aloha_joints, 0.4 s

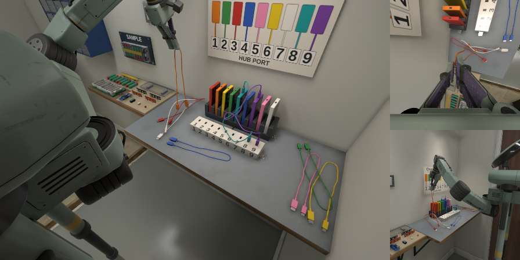R joints -76 114 56 91 -111 -102 -124, 689 170 333, 34 -3 -94, -94 -12 -33, 3. Torso joints 585. Base. Camera 168 -330 534, 58 47 -66, 60 -80 -4
[-1.334, 1.994, 0.975, 1.595, -1.931, -1.779, -2.164, 0.03, 0.585, 0.000, 0.000, 0.000]

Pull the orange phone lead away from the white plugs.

[-1.312, 1.988, 0.968, 1.583, -1.934, -1.811, -1.966, 0.05, 0.584, 0.000, 0.000, 0.000]
